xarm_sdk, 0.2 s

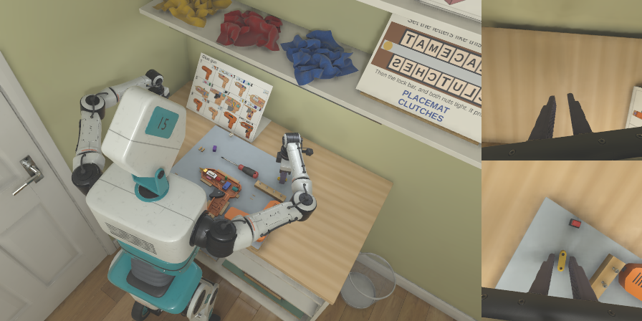R 565 -295 37, -1 0 -100, -97 -23 1, 30. L 591 344 88, 0 0 -100, 100 4 0, 25. Base. Camera -360 -444 1342, 57 22 -79, 41 -91 4
right.set_servo_cartesian([564.9, -295.4, 36.8, 179.7, 0.1, -76.5])
right.set_gripper_position(200)
left.set_servo_cartesian([590.7, 344.5, 88.3, 179.9, -0.1, 92.4])
left.set_gripper_position(166)
base.move(0.0, 0.0, 0.0)

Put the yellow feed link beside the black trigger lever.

right.set_servo_cartesian([564.6, -295.1, 36.8, 179.7, 0.1, -76.5])
right.set_gripper_position(61)
left.set_servo_cartesian([590.7, 344.5, 88.2, 179.9, -0.1, 92.4])
